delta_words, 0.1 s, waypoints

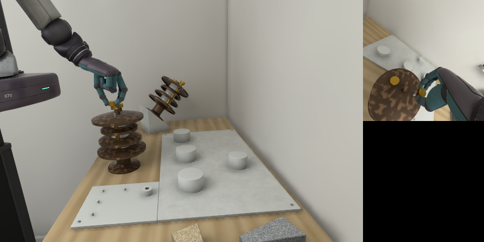R -215 139 721, 6 100 -3, 100 -6 -1, 17, tips 15 29 124, 24 60 125, 6 63 125, -10 43 56, -22 42 51. Base. Camera 1197, -1 28 96, 100 5 0

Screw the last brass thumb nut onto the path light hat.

R right 2 down 11 away 2 tipaway 0 close 15t502511497i499494498m500495498r500500500l500500500 B500500500
